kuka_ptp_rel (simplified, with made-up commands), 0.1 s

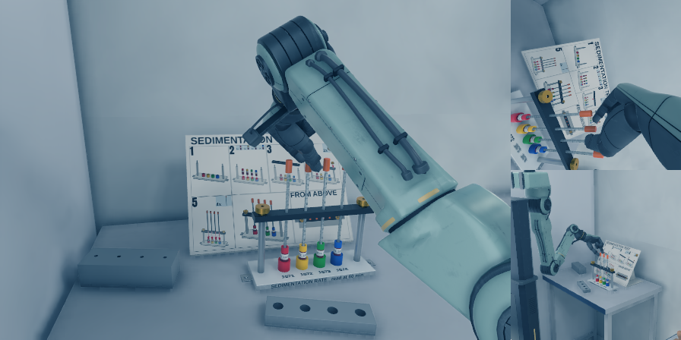R joints -14 3 125 -39 -84 -12, 572 -42 245, 11 -63 -77, 99 3 12, 17, tips 19 30 149, 20 79 150, 8 52 81, -14 48 75. Torso joints 789. Base. Camera 57 292 394, 88 -39 -27, -40 -92 2

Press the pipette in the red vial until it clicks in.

PTP_REL {A1 0.88, A2 0.86, A3 1.61, A4 2.48, A5 -2.18, A6 -0.55}
GRIP(17.0)
SET_thumb({thumb_x 0.1, thumb_y 1.5, thumb_z 0.0})
